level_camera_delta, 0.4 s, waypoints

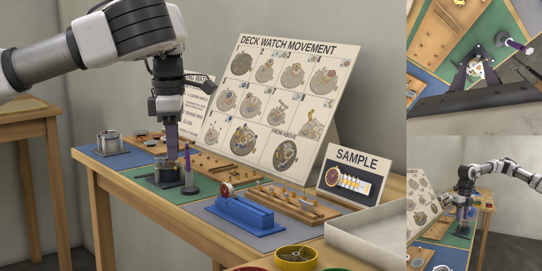R -81 373 1351, 0 100 0, -2 0 -100, 38. Base. Camera 1281, -1 25 97, 100 5 0

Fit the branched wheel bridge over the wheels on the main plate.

R501501501501500499492
